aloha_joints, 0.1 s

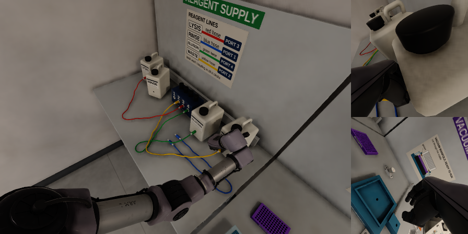R joints -15 25 135 0 -70 0, 417 -380 1014, 25 -37 -89, 96 20 18, 23, tips 15 28 124, 22 66 126, 5 66 125, -11 40 66, -27 37 59. L joints 40 -7 53 -31 -85 94, 645 275 914, 15 -20 -97, -8 -98 19, 8, tips 14 -36 124, 22 -59 125, 5 -59 125, -12 -43 55, -28 -40 51. Torso joints 527. Base. Head 54 48. Camera 205 64 1639, 39 54 -74, 81 -59 0
[0.693, -0.120, 0.931, -0.548, -1.479, 1.642, 0.08, 0.014, -0.036, 0.124, 0.022, -0.059, 0.125, 0.005, -0.059, 0.125, -0.012, -0.043, 0.055, -0.028, -0.040, 0.051, -0.268, 0.439, 2.357, -0.003, -1.217, 0.007, 0.24, 0.015, 0.028, 0.124, 0.022, 0.066, 0.126, 0.005, 0.066, 0.125, -0.011, 0.040, 0.066, -0.027, 0.037, 0.059, 0.527, 0.000, 0.000, 0.000, 0.942, 0.838]

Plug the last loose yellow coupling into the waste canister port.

[0.727, -0.121, 0.879, -0.547, -1.458, 1.657, 0.00, 0.021, -0.071, 0.105, 0.020, -0.040, 0.117, 0.005, -0.040, 0.114, -0.012, -0.043, 0.056, -0.028, -0.040, 0.051, -0.260, 0.438, 2.354, -0.001, -1.219, 0.004, 0.24, 0.015, 0.028, 0.124, 0.022, 0.066, 0.126, 0.005, 0.066, 0.125, -0.011, 0.040, 0.066, -0.027, 0.037, 0.059, 0.527, 0.000, 0.000, 0.000, 0.941, 0.838]
